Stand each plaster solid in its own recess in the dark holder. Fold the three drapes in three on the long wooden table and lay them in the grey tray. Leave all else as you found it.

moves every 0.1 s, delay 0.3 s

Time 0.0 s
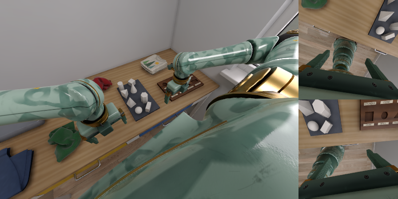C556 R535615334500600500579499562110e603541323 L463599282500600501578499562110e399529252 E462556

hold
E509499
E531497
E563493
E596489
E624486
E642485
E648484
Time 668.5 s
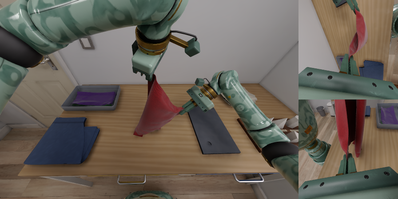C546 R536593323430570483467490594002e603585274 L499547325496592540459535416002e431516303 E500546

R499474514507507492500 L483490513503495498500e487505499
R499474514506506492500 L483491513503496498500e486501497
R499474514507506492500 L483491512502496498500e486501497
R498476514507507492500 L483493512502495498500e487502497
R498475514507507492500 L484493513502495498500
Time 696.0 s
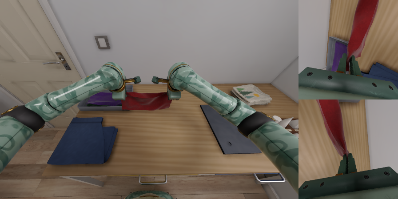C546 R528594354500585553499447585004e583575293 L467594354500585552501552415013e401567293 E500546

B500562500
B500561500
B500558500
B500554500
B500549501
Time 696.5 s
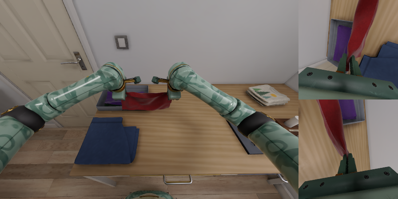C546 R528594354500585553499447585004e584575293 L467594354500585552501552415013e402567293 E500546

B500544500
B500537500
B500530500
B500523500
B500515500
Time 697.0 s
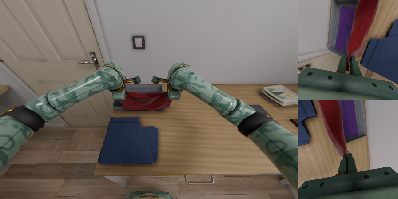C546 R528594354500585553499447585004e585575293 L467594354500585552501552415013e403567293 E500546

B500507500
hold
hold
hold
hold
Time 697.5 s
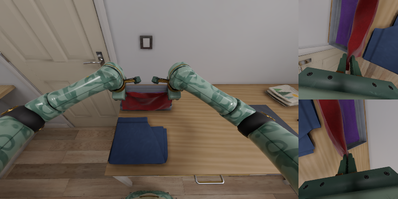C546 R528594354500585553499447585004e587575293 L467594354500585552501552415013e405567293 E500546

hold
hold
R500498499e500501502 L500498499e500501502
Re500503505 Le499503504
Re501506507 Le499505506
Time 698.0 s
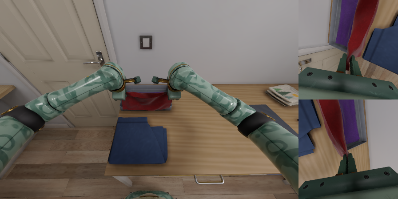C546 R528594354500585553499447585004e587575293 L467594354500585552501552415013e405567293 E500546

Re501507508 Le499506508
R501498500e501507510 Le499507509
Re501507512 L500498500e499507510
R500499500e501507512 Le499507511
Re502506513 Le499507511
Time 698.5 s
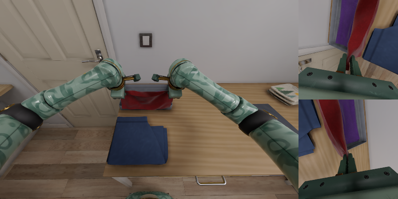C546 R528589351500585553499447585004e587572294 L467589351500585552501552415013e404564294 E500546

Re502504512 L500500500e499506510
R500500499e502503511 Le499505509
R500500499e502502509 Le499504507
Re501502507 L500500499e499503506
R500500500 Le500502503
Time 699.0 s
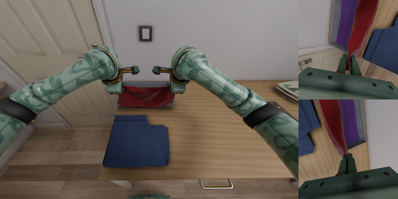C546 R528578347500585553499447585004e588564296 L467578347500585552501552415013e403557295 E500546

hold
hold
R500500499
hold
hold
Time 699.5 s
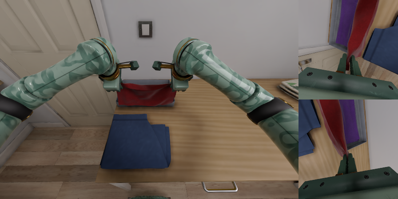C546 R528574345500585553499447585004e588561296 L467574345500585552501552415013e403554295 E500546

hold
R500499504501500500500 L500500504501500500500
R500500509502500500500 L499500510502501501500
R499500515503501500500 L499500516503501501500
R498500519504500500500 L498500520504500500500
R498499521505500500500 L498500522505500500500
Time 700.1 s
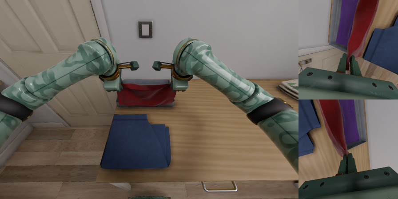C546 R528574347500584553499447584004e588562296 L467574347500585553501553415013e404555295 E500546

R498499521505500501500 L499500522505500500500
R498500521505500501500 L499500522506500500500
R498500521505500500500e491508501 L498499522506500500500
R498499521505500500500e491506501 L498500522505500500500
R498499521505500500500 L499500522505500500500
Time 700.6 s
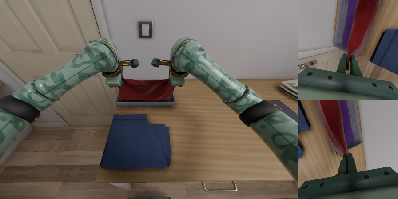C546 R527574357500581559500441581004e583565296 L466575358499581558500558419013e407558295 E500546

R499499521506500500500 L499499522505500500500
R499500521506500500500 L499500522505500500500
R499500521505500500500 L500500522505500499500
R499499521505500500500 L500500522505500499500
R500499521505500500500 L500499522505500500500
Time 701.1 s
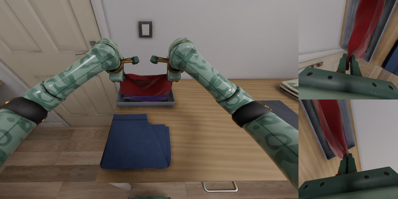C546 R526574369500576565500435576004e579566297 L465575370499576565500565424013e410560296 E500546

R500500520505499500500 L500500522505500500500
R500501520504499500500 L500502522504500500500
R500503520504500501500 L500504521504500500500
R499504520503500501500 L501505521504500500500
R499505520503500500500 L500506521503500500500
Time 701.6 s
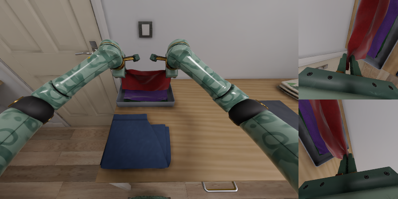C546 R526575380500570571499429570004e576565298 L465576382500570571500571430013e414561298 E500546

R500505520503500500500 L500506521503501500500
R500505520503500500500 L500506520503500500500
R499505520503500500500 L501506520503500500500
R500505520504500500500 L501506521503500500500
R500506519 L500507520503500499500
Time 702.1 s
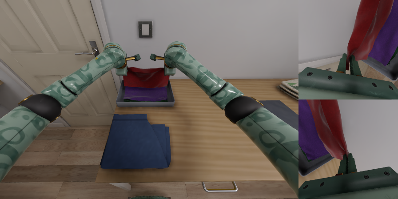C546 R526578391500567574500426567004e572563300 L465579393500567575500575433012e420560299 E500546

R500506518503500500500 L500507519503500499500
R499509515 L500510515
R499513510502500501500 L500513511
R500516504500500501500 L501516505
R500517499499500500500 L500517499499500500500
